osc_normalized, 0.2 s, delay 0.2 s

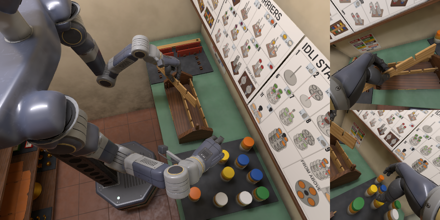R 479 -265 242, 32 20 -93, 80 48 37, 71, tips 15 4 125, 23 90 126, 6 90 125, -10 40 66, -21 39 60. L 441 110 232, 6 -22 -97, -95 -32 1, 1, tips 15 -38 124, 24 -55 125, 7 -54 126, -10 -43 56, -22 -42 51. Base. Camera 308 -485 944, 6 52 -85, 97 -22 -6

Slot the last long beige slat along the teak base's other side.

[0.000, 0.000, 0.000, 0.000, 0.000, 0.000, -0.49, 0.000, 0.000, 0.000, 0.000, 0.000, 0.000, 0.000, 0.000, 0.000, 0.000, 0.000, 0.000, 0.000, 0.000, 0.000, -0.050, -0.053, -0.186, 0.008, 0.005, -0.051, 1.00, 0.000, 0.000, 0.000, 0.000, 0.000, 0.000, 0.000, 0.000, 0.000, 0.000, 0.000, 0.000, 0.000, 0.000, 0.000, 0.000, 0.000, 0.000]
